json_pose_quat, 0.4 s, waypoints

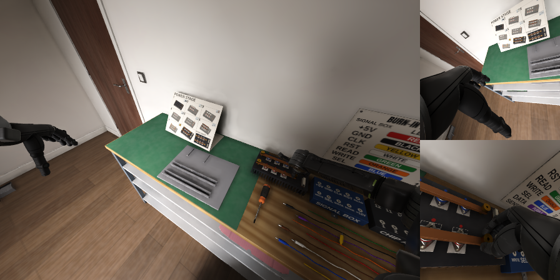R 494 -483 81, 1 1 -100, 40 -91 0, 13, tips 12 27 105, 20 51 105, 5 53 105, -8 36 47, -18 34 43. L 426 331 404, 0 0 -100, -100 0 0, 81, tips 13 10 103, 18 -89 104, 3 -90 105, -11 -90 102, -24 -88 86. Base. Camera 137 -12 663, 75 -10 -65, -13 -99 0
{"right": {"position": [0.494, -0.483, 0.081], "rotation": [0.003, -0.978, -0.207, -0.005], "gripper": 0.013, "thumb": [0.012, 0.027, 0.105], "index": [0.020, 0.051, 0.105], "middle": [0.005, 0.053, 0.105], "ring": [-0.008, 0.036, 0.047], "little": [-0.018, 0.034, 0.043]}, "left": {"position": [0.426, 0.331, 0.404], "rotation": [0.001, 0.707, -0.707, -0.001], "gripper": 0.081, "thumb": [0.013, 0.010, 0.103], "index": [0.018, -0.089, 0.104], "middle": [0.003, -0.090, 0.105], "ring": [-0.011, -0.090, 0.102], "little": [-0.024, -0.088, 0.086]}, "base": [0.000, 0.000, 0.000]}

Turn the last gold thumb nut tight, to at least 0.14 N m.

{"right": {"position": [0.494, -0.481, 0.082], "rotation": [0.001, -0.986, -0.167, 0.000], "gripper": 0.000, "thumb": [0.014, 0.041, 0.100], "index": [0.019, 0.043, 0.103], "middle": [0.005, 0.046, 0.102], "little": [-0.017, 0.033, 0.044]}, "left": {"position": [0.425, 0.330, 0.403]}}
